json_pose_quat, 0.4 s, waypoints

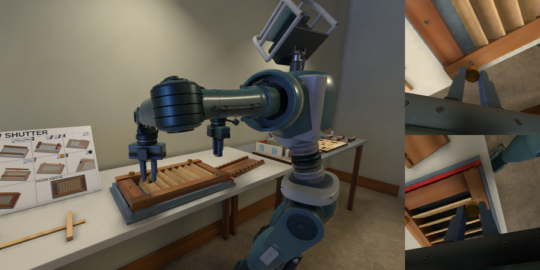R 290 104 156, 0 -1 -100, -92 39 0, 23. L 373 406 124, 0 0 -100, -86 -51 0, 23. Base. Camera -134 777 388, 59 -78 -19, -80 -60 0
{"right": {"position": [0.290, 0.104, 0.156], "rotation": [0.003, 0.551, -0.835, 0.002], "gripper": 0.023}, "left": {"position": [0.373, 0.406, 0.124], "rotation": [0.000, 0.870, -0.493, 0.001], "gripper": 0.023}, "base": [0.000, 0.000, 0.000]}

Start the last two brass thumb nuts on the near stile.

{"right": {"position": [0.284, 0.120, 0.129], "rotation": [0.001, 0.620, -0.784, 0.002], "gripper": 0.001}, "left": {"gripper": 0.001}}
